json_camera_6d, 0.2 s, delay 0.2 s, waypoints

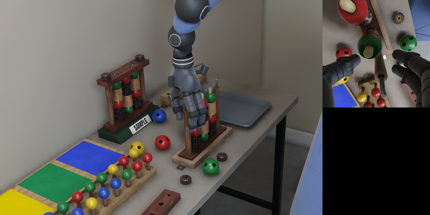R 76 37 1433, 7 89 45, 49 36 -79, 58, tips 0 -41 177, 15 39 178, -15 42 178. Base. Camera 840, -7 -89 -46
{"arm": {"position": [0.076, 0.037, 1.433], "rotation": [0.867, -0.281, 0.411, 0.492, 0.360, -0.793], "gripper": 0.058, "thumb": [0.000, -0.041, 0.177], "index": [0.015, 0.039, 0.178], "middle": [-0.015, 0.042, 0.178]}, "base": [0.000, 0.000, 0.000]}

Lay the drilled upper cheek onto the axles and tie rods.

{"arm": {"position": [0.071, -0.025, 1.378], "rotation": [0.864, -0.280, 0.417, 0.499, 0.370, -0.784], "gripper": 0.063, "thumb": [0.000, -0.043, 0.176], "index": [0.015, 0.042, 0.178], "middle": [-0.015, 0.043, 0.178]}, "base": [-0.001, 0.001, 0.001]}
